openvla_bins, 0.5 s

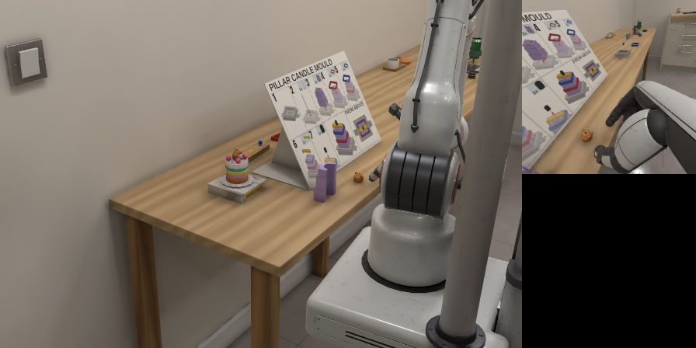R 312 -9 1637, -55 58 60, 48 -37 79, 25, tips 21 34 177, 21 100 179, 9 62 105, -14 57 94, -30 55 84. Base. Camera 744, 0 -90 -43

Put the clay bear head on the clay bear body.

108 132 145 128 128 128 46 128 128 128 128 128 128 128 128 128 128 128 128 128 128 128 128 128 128
